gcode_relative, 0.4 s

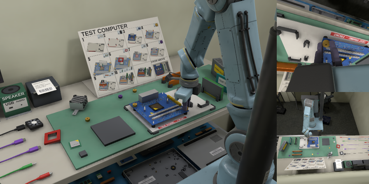R 384 -62 55, 0 0 -100, -44 90 1, 16. Base. Camera -257 564 625, 73 -46 -50, -55 -84 -2

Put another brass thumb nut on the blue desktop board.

G91 G1 X-0.5 Y-0.2 Z0.0 A-0.1 B0.1 C-3.6 S6.9
